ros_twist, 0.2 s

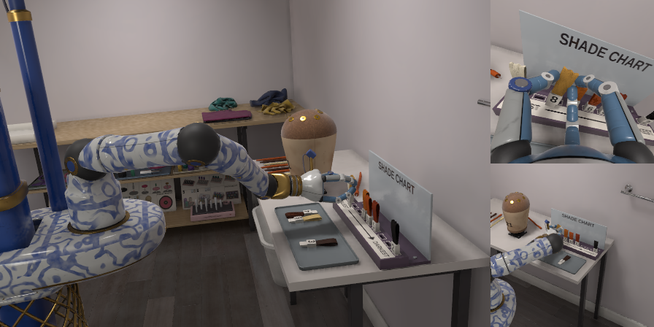R 760 -40 119, 99 -9 -12, -11 -97 -22, 21, tips 0 -31 147, 10 8 147, -11 6 147. Camera 229 -1185 578, 19 94 -29, 97 -22 -8

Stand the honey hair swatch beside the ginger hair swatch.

twist: {linear: {x: 0.078, y: 0.014, z: 0.017}, angular: {x: -0.71, y: -0.24, z: 0.09}}
gripper: {position: 0.006}
thumb: {thumb_x: 0.000, thumb_y: 0.000, thumb_z: 0.000}
index: {index_x: 0.000, index_y: 0.000, index_z: 0.000}
middle: {middle_x: 0.000, middle_y: 0.000, middle_z: 0.000}
